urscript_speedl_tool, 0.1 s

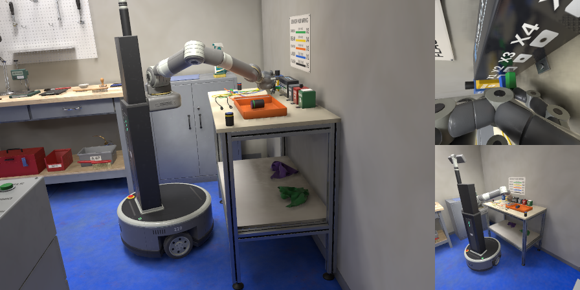R 327 360 2290, 55 42 73, -18 91 -39, 0, tips 0 0 162, 30 -53 61, 0 18 174, -30 -54 60. Base. Camera 1274, -2 30 95, 100 8 0

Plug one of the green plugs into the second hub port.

speedl(in_tool([0.019, -0.001, 0.015, 0.00, 0.00, 0.00]), a=5)
rq_move(255)
set_thumb([0.000, 0.000, 0.000])
set_index([0.000, 0.000, 0.000])
set_middle([0.000, 0.000, 0.000])
set_ring([0.000, 0.000, 0.000])
set_base([-0.003, 0.000, 0.00])
